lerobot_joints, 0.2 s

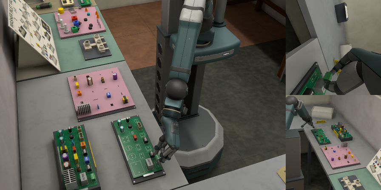R joints 36 39 96 -8 -48, 601 -416 64, 5 -59 -81, 100 0 6, 8, tips 15 30 124, 15 62 125, 7 45 62. Torso joints 541. Base. Camera 1174 -665 909, -70 24 -67, 33 95 0
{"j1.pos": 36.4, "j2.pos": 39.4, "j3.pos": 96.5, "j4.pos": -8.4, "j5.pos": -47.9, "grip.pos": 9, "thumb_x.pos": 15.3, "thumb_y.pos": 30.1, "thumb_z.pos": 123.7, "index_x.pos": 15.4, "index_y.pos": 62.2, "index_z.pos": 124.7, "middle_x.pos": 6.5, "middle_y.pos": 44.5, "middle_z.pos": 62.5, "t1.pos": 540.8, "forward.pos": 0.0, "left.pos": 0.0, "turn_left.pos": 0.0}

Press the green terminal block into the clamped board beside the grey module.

{"j1.pos": 36.6, "j2.pos": 41.3, "j3.pos": 97.5, "j4.pos": -11.3, "j5.pos": -48.2, "grip.pos": 0, "thumb_x.pos": 15.9, "thumb_y.pos": 40.3, "thumb_z.pos": 121.3, "index_x.pos": 17.2, "index_y.pos": 52.9, "index_z.pos": 121.8, "middle_x.pos": 6.5, "middle_y.pos": 44.6, "middle_z.pos": 62.4, "t1.pos": 540.9, "forward.pos": 0.0, "left.pos": 0.0, "turn_left.pos": 0.0}
